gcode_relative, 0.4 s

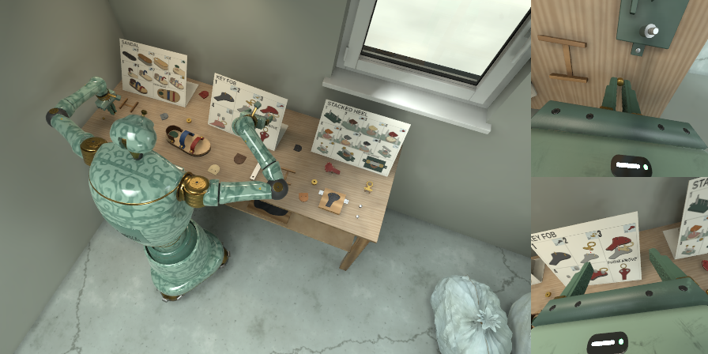R 565 -302 328, 82 0 -58, 1 -100 1, 99. L 461 558 71, -1 0 -100, -100 6 1, 11. Base. Camera -362 -730 1589, 44 19 -88, 39 -92 -1

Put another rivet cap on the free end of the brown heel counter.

T2 G91 G1 X10.7 Y-35.6 Z46.7 A-0.2 B-0.1 C-8.9 S0.0
